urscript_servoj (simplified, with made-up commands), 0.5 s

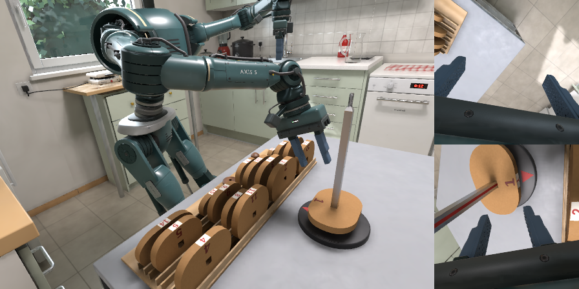R joints 78 49 -90 90 60 -71 -21, 576 -304 144, 37 -15 -91, -84 35 -40, 47. L joints 103 41 -86 97 102 -101 58, 463 176 343, 0 0 -100, 0 100 0, 110. Torso joints 417. Base. Camera 517 -852 433, -29 86 -41, 96 28 -8
right: servoj([1.3548, 0.8637, -1.5668, 1.5682, 1.0386, -1.2383, -0.3658])
right: rq_move(146)
left: servoj([1.8050, 0.7080, -1.5086, 1.6984, 1.7778, -1.7590, 1.0158])
left: rq_move(0)
set_torso([0.417])
set_base([0.000, 0.000, 0.0000])

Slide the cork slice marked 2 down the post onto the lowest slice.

right: servoj([1.3847, 0.8078, -1.5465, 1.5302, 1.3583, -1.4175, -0.4312])
right: rq_move(190)
left: servoj([1.8057, 0.7074, -1.5083, 1.6972, 1.7783, -1.7598, 1.0153])
